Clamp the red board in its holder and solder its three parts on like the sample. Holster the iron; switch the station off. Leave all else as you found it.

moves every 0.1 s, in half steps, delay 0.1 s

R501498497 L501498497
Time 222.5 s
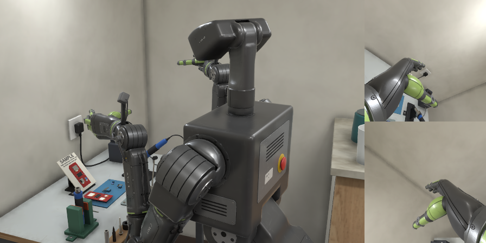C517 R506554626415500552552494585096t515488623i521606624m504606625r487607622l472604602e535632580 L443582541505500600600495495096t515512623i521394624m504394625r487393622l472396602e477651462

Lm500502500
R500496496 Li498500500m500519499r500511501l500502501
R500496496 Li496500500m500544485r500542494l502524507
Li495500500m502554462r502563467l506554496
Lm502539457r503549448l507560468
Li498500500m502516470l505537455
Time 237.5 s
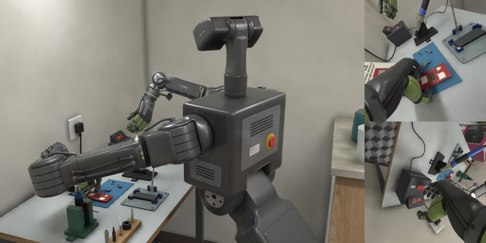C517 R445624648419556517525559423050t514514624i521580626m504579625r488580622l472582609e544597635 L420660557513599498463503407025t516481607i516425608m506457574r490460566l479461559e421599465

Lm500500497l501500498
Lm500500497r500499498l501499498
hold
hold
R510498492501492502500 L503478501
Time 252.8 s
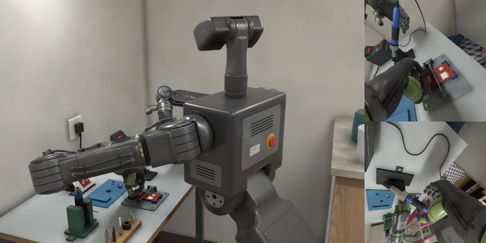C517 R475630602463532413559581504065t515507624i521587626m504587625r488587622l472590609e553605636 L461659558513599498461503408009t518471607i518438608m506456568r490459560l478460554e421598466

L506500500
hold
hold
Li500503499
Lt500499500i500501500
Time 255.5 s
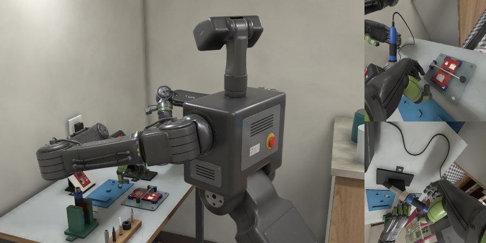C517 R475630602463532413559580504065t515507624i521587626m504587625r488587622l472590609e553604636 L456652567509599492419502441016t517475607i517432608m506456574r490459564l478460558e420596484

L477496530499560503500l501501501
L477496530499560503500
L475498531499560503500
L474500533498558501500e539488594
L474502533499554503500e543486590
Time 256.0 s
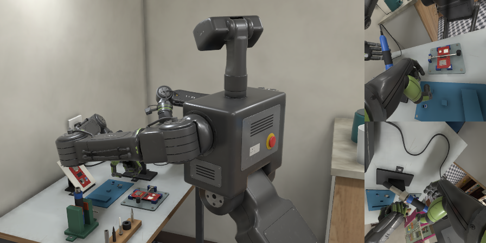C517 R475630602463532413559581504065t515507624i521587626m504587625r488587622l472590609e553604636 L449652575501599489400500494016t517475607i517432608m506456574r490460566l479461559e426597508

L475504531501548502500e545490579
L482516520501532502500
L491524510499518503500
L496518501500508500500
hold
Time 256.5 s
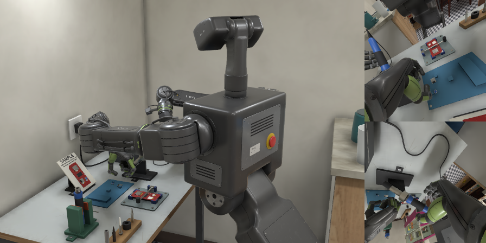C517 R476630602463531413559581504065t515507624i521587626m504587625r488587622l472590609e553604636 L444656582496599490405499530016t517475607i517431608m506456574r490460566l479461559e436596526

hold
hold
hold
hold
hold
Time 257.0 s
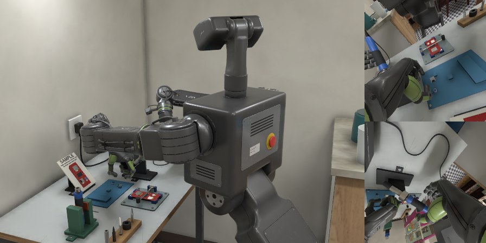C517 R475630602463531413559581504065t515507624i521587626m504587625r488587622l472590609e553604636 L444657583496599490405499531016t517475607i517431608m506456574r490460566l479461559e436597526

hold
hold
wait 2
L500498496
hold
hold
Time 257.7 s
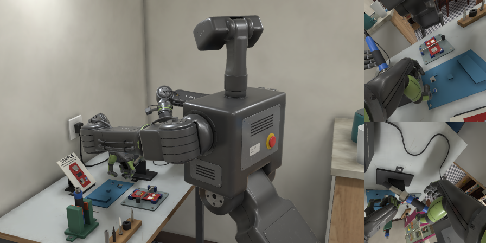C517 R475630602463531413559581504065t515507624i521587626m504587625r488587622l472590609e553604636 L444657582496599490405499531016t517475607i517431608m506456574r490460566l479461559e436597526

hold
L499508487
L498518479499498498500
L498522479
L501520485
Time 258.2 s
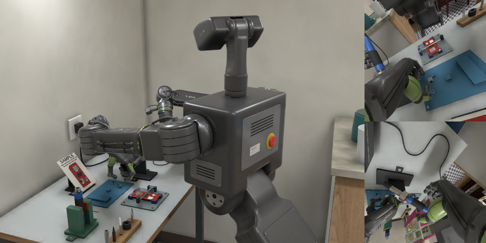C517 R476630602463531413559581504065t515507624i521587626m504587625r488587622l472590609e553604636 L444659580496599490405500531016t517475607i517431608m506456574r490460566l479461559e435598524

L501516491501500497500
L500514496
L501508497500500500500
L501502497
hold
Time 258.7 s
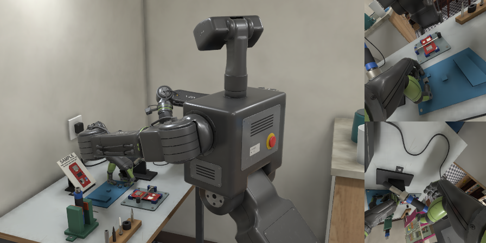C517 R476630602463531413559581504065t515507624i521587626m504587625r488587622l472590609e553604636 L444663579498599490405501530016t517475606i517432608m506456574r490460566l479461559e434600523

Lt501495500i501505500
hold
Lt500496500i500505500
Lt500498500i500505500
Li500505500
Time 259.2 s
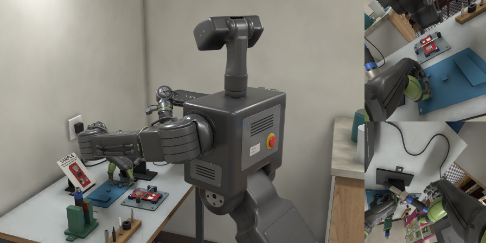C517 R475630602463531413559581504065t515507624i521587626m504587625r488587622l472590609e553604636 L444663579498599490405501530009t518470606i518437608m506456574r490460566l479461559e434600523

Lt500498500i501505500
Lt500497500i501505500
Lt500496500i501505500
Lt500499499i500501499
Lt500497498i500503498m500500497r500499498l500500498
Lr500500497
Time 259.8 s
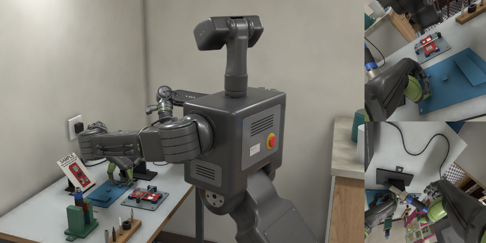C517 R476630602463531413559581504065t515507624i521587626m504587625r488587622l472590609e553604636 L444663579498599490405501530005t518469607i519442608m506456574r490460566l479461559e434600523

Lm500500497l501500497
Lm500500497r500500497
L501494497m500500497r500500497l501499498
L501486497m500500497l500500498
L499480498m500500497r499500497l500500498
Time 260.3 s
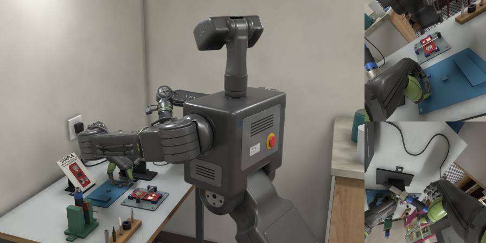C517 R475630602463531413559581504065t515507624i521587626m504587625r488587622l472590609e553604636 L444663579498599490405501530004t518468607i518441608m506456569r491460561l479461556e434600523

L501478497
L501478497m500499497r500499498l500499498
L501480497
L501488497
Li501505497r499499499l500499499
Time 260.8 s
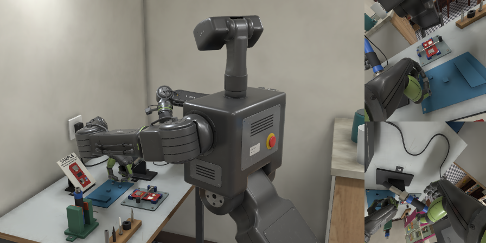C517 R475630602463531413559581504065t515507624i521587626m504587625r488587622l472590609e553604636 L444658579498599490405501530005t518468607i518441608m506455565r490459558l479460553e433598522

hold
hold
hold
L506480493500494500500
L512464487500484500500e480482476
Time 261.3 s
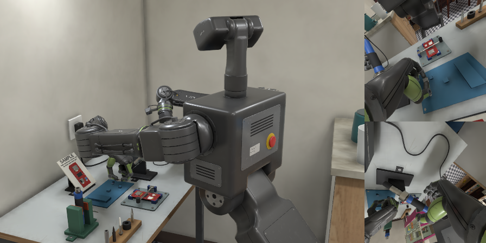C517 R475630602463531413559581504065t515507624i521587626m504587625r488587622l472590609e553604636 L444658579498599490405501530005t518468607i518441608m506455564r490458557l478459552e433598522

L522474474500466500500e467490446
L535494463500450500500e461506421
L541500456502442499500e461512404
L545500455501438497500e467510397
L545502455501436497500e474508399
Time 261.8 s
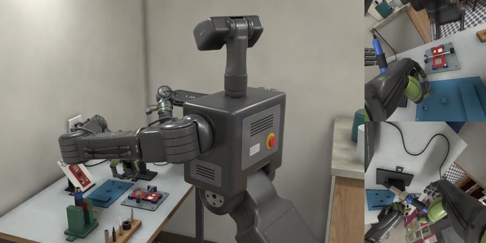C517 R475630602463531413559581504065t515507624i521587626m504587625r488587622l472590609e553604636 L451653572501599489400501496005t518468607i518441608m506455564r490458557l478459552e425597505

L545500455501436497500e482504402
L545500455499436498500e488500402
L545500455499436498500e494496406
L545500455499436498500e499490413
L544500457502438499500e502484422
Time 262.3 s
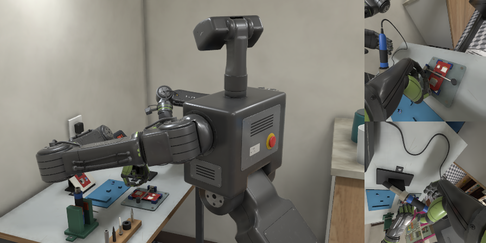C517 R475630602463531413559581504065t515507624i521587626m504587625r488587622l472590609e553604636 L462653560510599491420502440005t518468607i518441608m506455564r490458557l478459552e420597479

L542498460502440499500
L538500464501446497500
L527512475499464498500
L515526488499480498500
L507520495
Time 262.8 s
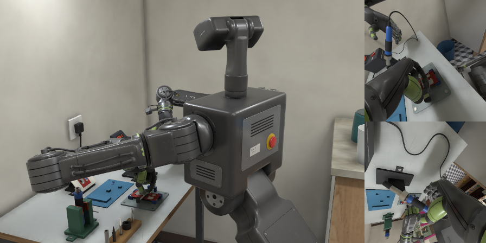C517 R475630602463532413559581504065t515507624i521587626m504587625r488587622l472590609e553605636 L472654550514599497458504410005t518468607i518441608m506455564r490458557l478459552e421595462

hold
hold
hold
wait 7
L503500501t498498498r500499500
hold
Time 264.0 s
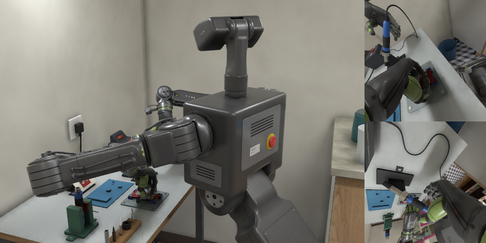C517 R475630602463532413559581504065t515507624i521587626m504587625r488587622l472590609e553605636 L473657550515599497461504408005t518468607i518441608m506455564r490458557l478459552e422597461

hold
hold
L498502501499500503500
L496506501
L496508501
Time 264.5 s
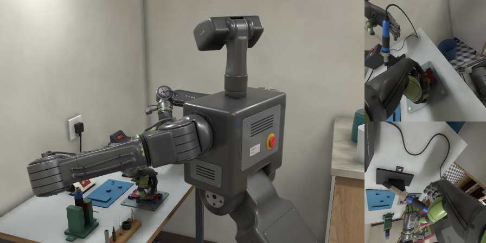C517 R475630602463532413559581504065t515507624i521587626m504587625r488587622l472590609e553605636 L472657550514599497461503408005t517468607i518441608m506455564r490458557l478459552e422597462

L500508500
L504504499
L504502500
L506502500
L506502500
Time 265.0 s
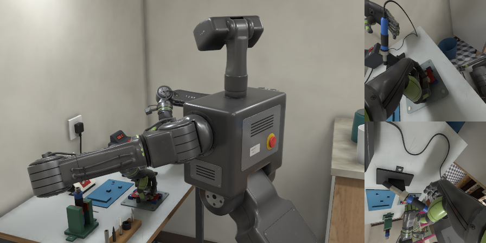C517 R475630602463532413559581504065t515507624i521587626m504587625r488587622l472590609e553605636 L472659550514599497461503408005t517468606i518441608m506455564r490458557l478459552e422598463

L506502500
L506504500
hold
L506502500500500500500t501499499i501503498
Lt500499500i500501500
Lt500501500i500499500
Lt500503500i499497500
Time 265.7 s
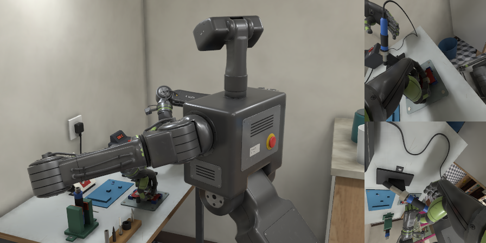C517 R475630602463532413559580504065t515507624i521587626m504587625r488587622l472590609e553605636 L472659551514599497461503408005t516468606i518441608m506455564r490458557l478459552e422598463

Lt500505501i499495500
hold
Lt500501500
hold
Li500498501
hold
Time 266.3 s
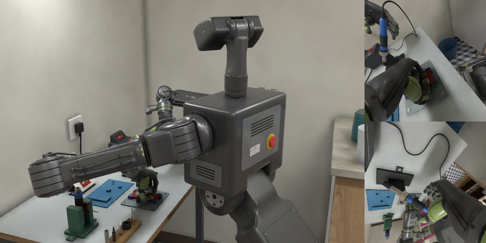C517 R475630602463532413559581504065t515507624i521587626m504587625r488587622l472590609e553605636 L473659551514599497461503408011t516471606i518437607m506455564r490458557l478459552e422598463

hold
L499500498
L496500500
L496500500
Li499498502
hold
Lt501495500i500504501m500501510r500502509l501502508
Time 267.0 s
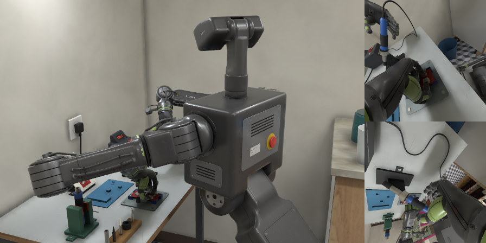C517 R475630602463532413559581504065t515507624i521587626m504587625r488587622l472590609e553605636 L472659551514599497461503408011t516471606i518436607m506455564r490458557l478459552e422598463

L497500499
Li501505500
Lt500502500i500505500
hold
Lt500501500i499500500
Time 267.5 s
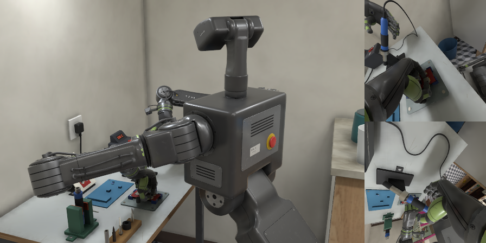C517 R475630602463532413559581504065t515507624i521587626m504587625r488587622l472590609e553605636 L472659551514599497461503408005t518469607i518441608m506456574r490460566l479461560e422598463

Lt500496499i500501499m500500499r500500498l500500499
Lt500495498i501502498m500500497r500500497l500500497
Li501503499
Lm500500497r500500497l501500497
L502498499i500504499m500500497r500500497
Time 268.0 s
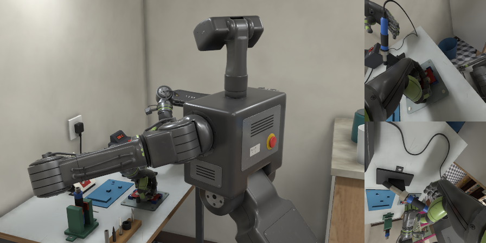C517 R475630602463532413559581504065t515507624i521587626m504587625r488587622l472590609e553605636 L472659551514599497461503408004t518468606i519441607m506456572r490460564l479461557e422598463

L502492499m500500497l501499498
Lm500500497r500500497l500500498
L503494501t499499499m500500497l500499498
Lt499500499i501503498r500499499
Lm500499500l500499500
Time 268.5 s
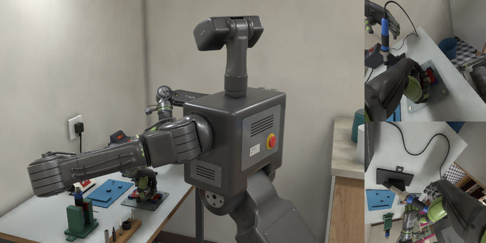C517 R475630602463532413559580504065t515507624i521587626m504587625r488587622l472590609e553605636 L472658551514599497461503408004t518468607i518441608m507456567r490460560l479460554e422598463

Lm500500501l500500501
Lm500500502
hold
hold
L499502498500496500500
L497504497501494502500
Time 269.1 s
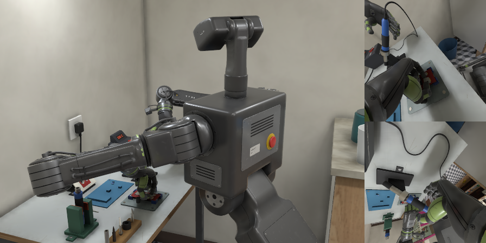C517 R475630602463532413559581504065t515507624i521587626m504587625r488587622l472590609e553605636 L472658551514599497461503408005t518468606i519441608m507456568r490459560l478460554e422598463

L499504498
L504502500500498500500
L506500500
L506500500
L506500500
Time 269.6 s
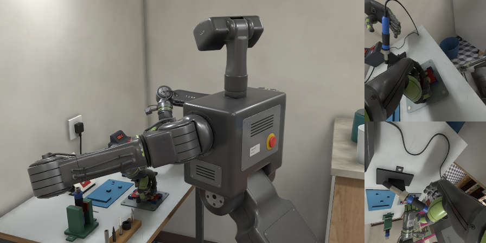C517 R475630602463532413559580504065t515507624i521587626m504587625r488587622l472590609e553605636 L472659551514599498464503407005t517468606i519441607m507456568r490459560l478460554e422598462

hold
L504500500
Lt501499500
Li500501500
Lt500501500i500499500
Lt500504500i500497500
Lt500505501i500496500
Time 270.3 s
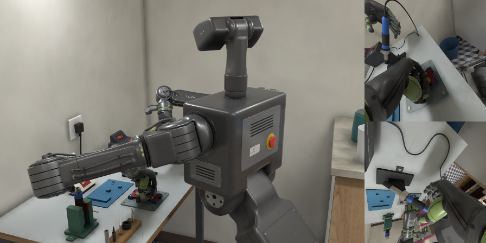C517 R475630602463532413559580504065t515507624i521587626m504587625r488587622l472590609e553605636 L472659551514599497464503407005t517468606i519441608m507456568r490459560l478460554e422598463

Lt500503500
Lt500500499i499497500
hold
Lt500499500
hold
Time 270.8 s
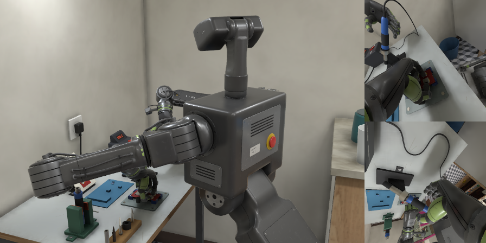C517 R475630602463532413559581504065t515507624i521587626m504587625r488587622l472590609e553605636 L473659551514599497464503407011t517472606i518437607m507456568r490459560l478460554e422599463

hold
hold
hold
hold
L499498498i501500501
